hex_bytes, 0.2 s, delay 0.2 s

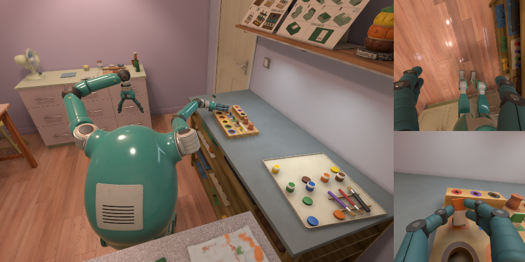R 229 725 1378, 96 22 16, 20 -18 -96, 18, tips 0 -18 145, 12 16 146, -12 18 146. L -423 647 1174, 0 100 0, 100 0 -4, 126, tips 0 75 145, 12 -74 147, -12 -74 147. Base. Camera 796, 1 56 83, 100 -1 0

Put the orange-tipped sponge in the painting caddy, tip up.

7D37E982D800800800DF5800800800800800800800800800800800800800800800000800800800800800800800800800800800800
